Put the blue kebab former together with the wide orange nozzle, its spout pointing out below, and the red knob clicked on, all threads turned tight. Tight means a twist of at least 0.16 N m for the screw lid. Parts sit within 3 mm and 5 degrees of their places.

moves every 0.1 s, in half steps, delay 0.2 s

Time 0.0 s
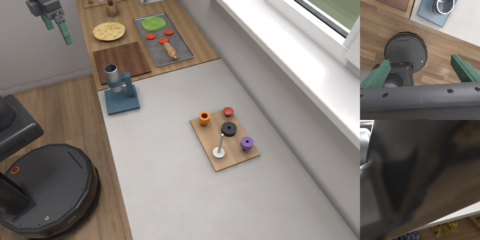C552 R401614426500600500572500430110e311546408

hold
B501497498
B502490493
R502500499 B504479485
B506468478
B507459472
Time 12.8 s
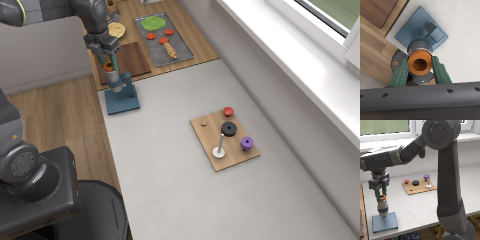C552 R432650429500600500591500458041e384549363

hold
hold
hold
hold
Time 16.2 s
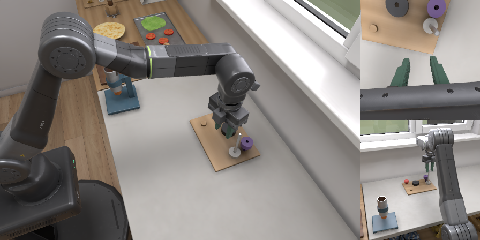C552 R531658361500600500563500423036e442573356

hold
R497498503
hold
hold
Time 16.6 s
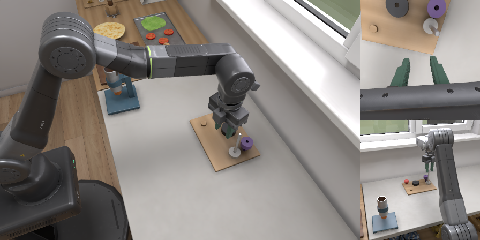C552 R531659362500600500563500423036e442573356

hold
R513494500
R531490500
R551488499500502500500
R557490500
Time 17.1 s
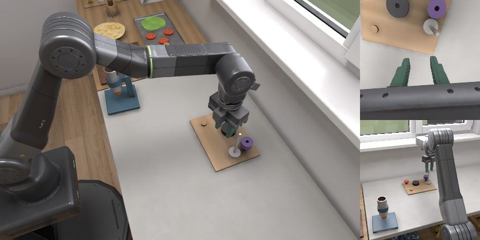C552 R532658362500600500563500423036e443574356

R546502499502502499500
R528512500502502499500
hold
hold
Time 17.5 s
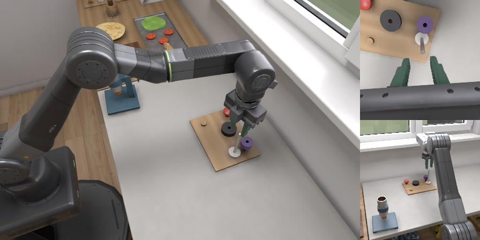C552 R543657362500600500562500422036e452583357

R497498500
hold
R498502501
R498514501
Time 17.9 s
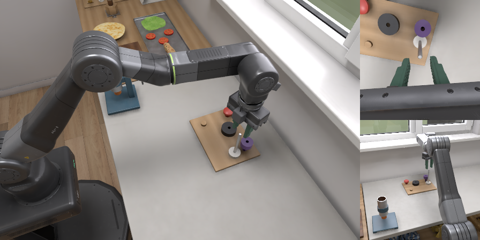C552 R545658362500600500562500422036e453584357

R498532501
R500544500
R500548500
R498540501
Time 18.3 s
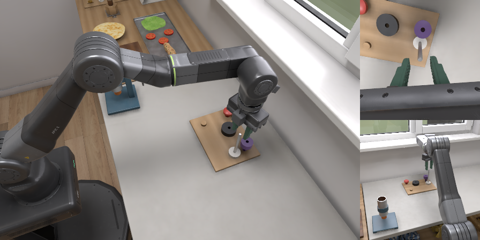C552 R545662362500600500562500422036e454585357

R497526500
R497512500
hold
hold
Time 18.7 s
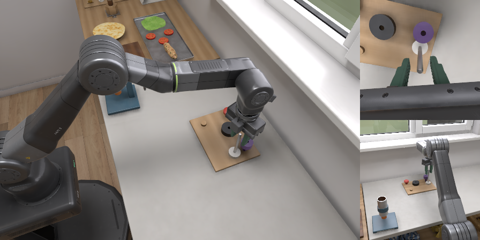C552 R545671362500600500562500422036e455587358

R497498500500500500464
hold
hold
hold
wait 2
